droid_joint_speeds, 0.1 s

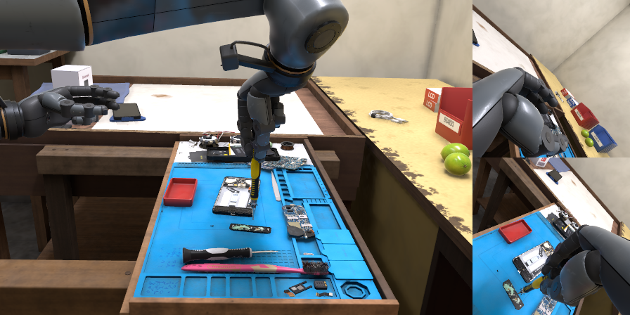R joints 82 31 -41 23 97 -88 -77, 729 -208 135, 3 1 -100, 12 99 2, 3, tips 17 35 123, 24 57 124, 6 54 125, -14 43 56. L joints 121 15 -127 114 -145 100 60, 549 23 159, 89 -45 -2, -45 -89 -5, 43, tips 17 -17 124, 26 -76 125, 6 -76 125, -13 -40 67. Torso joints 495. Camera 451 -746 353, 39 85 -36, 91 -40 3

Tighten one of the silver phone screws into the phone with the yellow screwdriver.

[-0.32, 0.16, 0.30, 0.55, -0.23, 0.00, 0.21, 1.00, 0.000, 0.000, 0.000, 0.000, 0.000, 0.000, 0.000, 0.000, 0.000, 0.000, 0.000, 0.000, -0.03, -0.05, -0.01, -0.04, 0.00, 0.01, 0.01, 0.55, 0.000, 0.000, 0.000, 0.000, 0.000, 0.000, 0.000, 0.000, 0.000, 0.000, 0.000, 0.000, 0.016]
